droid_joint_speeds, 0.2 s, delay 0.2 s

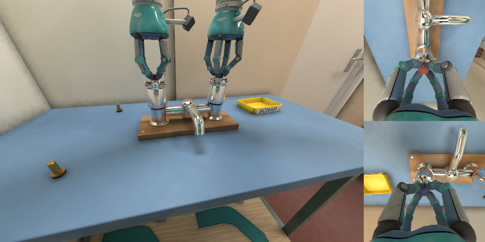R joints 83 49 -65 90 92 -97 13, 500 -196 165, -1 -1 -100, 70 71 -1, 15, tips 0 -13 123, 13 0 122, 0 15 122, -15 0 122. L joints 108 18 -93 63 -66 80 -73, 502 -16 164, 0 0 -100, -71 -70 0, 15, tips 0 13 122, 15 0 122, 0 -15 122, -13 0 122. Torso joints 445. Base. Camera 165 -18 213, 85 -17 -50, -20 -98 0

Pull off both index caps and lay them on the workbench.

[0.02, 0.01, 0.01, 0.01, 0.02, -0.03, 0.01, 1.00, 0.000, 0.000, 0.000, 0.005, 0.000, 0.005, 0.000, 0.000, 0.000, -0.005, 0.003, 0.005, 0.02, 0.00, 0.02, -0.02, 0.01, 0.03, -0.02, 1.00, 0.000, 0.000, 0.000, 0.000, 0.000, 0.000, 0.000, 0.000, 0.000, 0.000, 0.000, 0.000, 0.001, 0.000, 0.000, 0.00]
